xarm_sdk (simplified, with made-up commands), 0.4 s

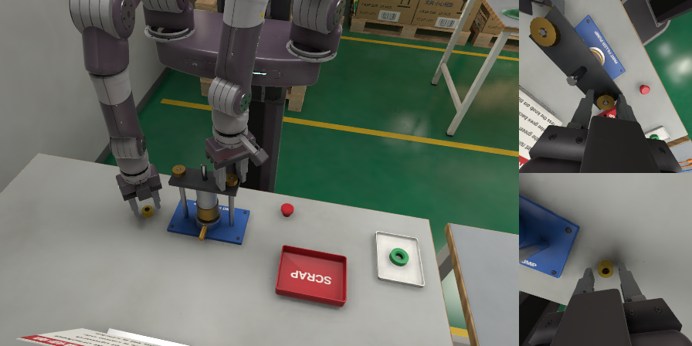R 398 -176 849, -1 0 -100, 63 -77 0, 46. L 396 57 1010, 0 0 -100, -68 73 0, 42. Base. Camera 933 195 1596, -69 -9 -71, -18 98 5
right.set_servo_cartesian([398.0, -176.5, 849.3, -180.0, 0.5, 39.3])
right.set_gripper_position(413)
left.set_servo_cartesian([396.2, 56.8, 1010.0, 180.0, -0.2, -137.1])
left.set_gripper_position(380)
base.move(0.0, 0.0, 0.0)

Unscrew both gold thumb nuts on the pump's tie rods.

right.set_servo_cartesian([397.7, -174.0, 941.0, -180.0, 0.5, 39.3])
right.set_gripper_position(377)
left.set_servo_cartesian([396.0, 56.9, 1010.0, 180.0, -0.2, -137.1])
base.move(-0.1, 0.2, 0.0)
